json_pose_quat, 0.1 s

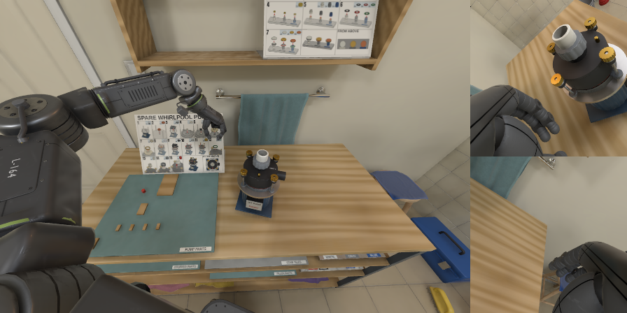R 419 -384 383, 0 0 -100, 100 0 0, 81, tips 13 -10 103, 18 89 104, 3 90 105, -11 90 102, -24 88 86. L 559 245 287, -2 12 -99, -44 89 11, 18, tips 13 -24 104, 19 -55 105, 5 -55 104, -8 -33 55, -18 -33 49. Base. Head 18 42. Camera 133 25 616, 71 23 -67, 31 -95 0
{"right": {"position": [0.419, -0.384, 0.383], "rotation": [0.001, -0.707, -0.708, 0.000], "gripper": 0.081, "thumb": [0.013, -0.010, 0.103], "index": [0.018, 0.089, 0.104], "middle": [0.003, 0.090, 0.105], "ring": [-0.011, 0.090, 0.102], "little": [-0.024, 0.088, 0.086]}, "left": {"position": [0.559, 0.245, 0.287], "rotation": [0.003, -0.227, 0.972, 0.059], "gripper": 0.018, "thumb": [0.013, -0.024, 0.104], "index": [0.019, -0.055, 0.105], "middle": [0.005, -0.055, 0.104], "ring": [-0.008, -0.033, 0.055], "little": [-0.018, -0.033, 0.049]}, "base": [0.000, 0.000, 0.000], "head": [0.313, 0.731]}

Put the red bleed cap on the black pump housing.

{"right": {"rotation": [0.001, -0.707, -0.707, 0.000]}, "left": {"position": [0.548, 0.315, 0.263], "rotation": [0.014, -0.299, 0.951, 0.082], "gripper": 0.027, "thumb": [0.013, -0.019, 0.105], "index": [0.020, -0.059, 0.105], "middle": [0.005, -0.059, 0.104], "ring": [-0.009, -0.033, 0.056], "little": [-0.018, -0.033, 0.051]}}
